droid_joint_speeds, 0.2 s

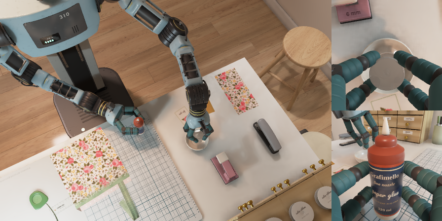R joints -7 -6 -36 98 5 -10 76, 488 118 82, 80 60 -7, 60 -80 0, 32, tips 19 -24 130, 19 24 131, -19 24 131, -19 -24 131. L joints 50 37 -37 74 50 -81 97, 633 307 76, 35 -7 -93, -18 -98 0, 15, tips 19 16 129, 19 -16 130, -19 -16 130, -19 17 130. Torso joints 637. Camera 925 0 1235, -35 19 -92, 47 89 1

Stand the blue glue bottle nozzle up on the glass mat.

[0.00, 0.00, 0.00, 0.00, 0.00, 0.00, 0.00, 0.84, 0.000, 0.000, 0.000, 0.000, 0.000, 0.000, 0.000, 0.000, 0.000, 0.000, 0.000, 0.000, 0.00, 0.00, 0.00, -0.01, 0.00, 0.01, -0.01, 1.00, 0.000, 0.000, 0.000, 0.000, 0.000, 0.000, 0.000, 0.000, 0.000, 0.000, 0.000, 0.000, 0.000]
